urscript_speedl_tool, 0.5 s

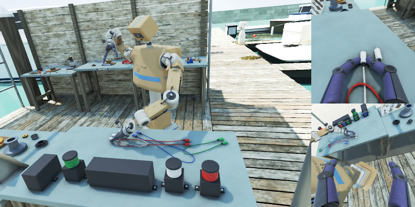R -399 279 1577, 0 73 -68, -87 34 36, 126, tips 0 -74 146, 0 74 147. L -333 689 1023, -73 58 37, 45 0 89, 10, tips 0 14 146, 0 -12 147. Base. Camera 1562, -3 41 91, 100 8 0

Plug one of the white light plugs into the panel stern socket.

speedl(in_tool([0.000, 0.001, 0.000, 0.00, 0.00, 0.00]), a=5) # right
rq_move(0) # right
set_thumb([0.000, 0.000, 0.000]) # right
set_index([0.000, 0.000, 0.000]) # right
speedl(in_tool([0.009, -0.003, -0.022, 0.04, 0.00, -0.03]), a=5) # left
rq_move(255) # left
set_thumb([0.000, -0.020, -0.016]) # left
set_index([0.000, 0.027, -0.029]) # left
set_base([0.000, 0.000, 0.000])
